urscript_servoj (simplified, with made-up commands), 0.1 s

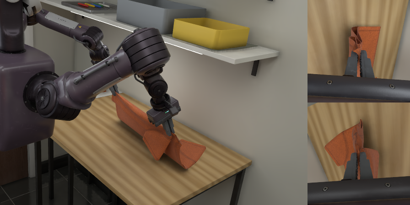R joints -21 131 21 126 -54 3 73, 485 -303 166, 41 -9 -91, -88 20 -42, 4. L joints 124 30 -120 103 -58 4 59, 576 106 165, 41 -9 -91, 88 -20 42, 5. Torso joints 650. Base. Camera -406 -981 722, 70 61 -37, 68 -72 10
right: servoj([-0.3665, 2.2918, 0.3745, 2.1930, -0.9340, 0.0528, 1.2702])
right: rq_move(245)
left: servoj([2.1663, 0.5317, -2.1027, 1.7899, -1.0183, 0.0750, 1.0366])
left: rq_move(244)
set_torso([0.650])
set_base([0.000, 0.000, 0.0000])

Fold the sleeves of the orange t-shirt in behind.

right: servoj([-0.3630, 2.2766, 0.3613, 2.2272, -0.9330, 0.0224, 1.2822])
right: rq_move(255)
left: servoj([2.1601, 0.5515, -2.1058, 1.8309, -1.0151, 0.0465, 1.0514])
left: rq_move(240)
set_base([0.000, 0.000, 0.0004])
